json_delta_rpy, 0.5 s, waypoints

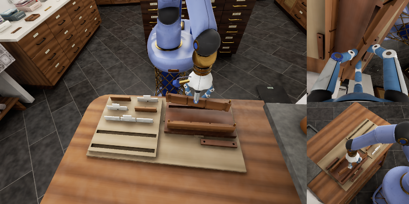R 463 142 114, 2 2 -100, -98 18 -1, 31, tips 0 -9 147, 27 16 147, -26 17 146. Base. Camera 884 56 610, -62 -14 -77, -13 99 -8

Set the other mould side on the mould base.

{"arm": {"position": {"x": -13.2, "y": 19.1, "z": -19.2}, "rotation": {"roll": 0.5, "pitch": -0.1, "yaw": 11.2}, "grip": 0.12, "thumb": {"thumb_x": 0.0, "thumb_y": 7.4, "thumb_z": -5.2}, "index": {"index_x": -2.4, "index_y": -4.7, "index_z": -2.3}, "middle": {"middle_x": 0.5, "middle_y": -8.0, "middle_z": -0.3}}, "base": {"forward": 0.1, "left": 0.0, "turn_left": 0.0}}
